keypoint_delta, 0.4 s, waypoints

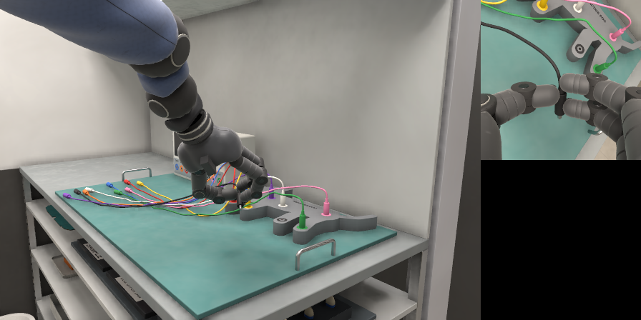R 0 214 732, 39 76 52, 92 -35 -18, 1, tips 0 -13 158, 15 8 160, -15 13 160. Base. Camera 1230, 0 19 98, 100 0 0

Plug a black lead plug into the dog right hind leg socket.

R526543557578413527563419513t500519488i500484490m500484491 B500500500
